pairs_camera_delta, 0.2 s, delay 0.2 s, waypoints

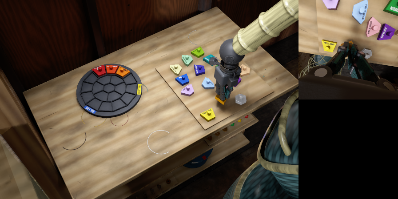R 289 -28 1355, 3 58 81, 91 -35 21, 10. Base. Camera 1188, -4 -58 -81

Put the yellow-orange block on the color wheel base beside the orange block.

position x=-87 y=-33 z=+9 rotation rx=-0.7 ry=-8.8 rz=-12.2 grip=-10 | base forward=+0 left=+0 turn_left=+0.0
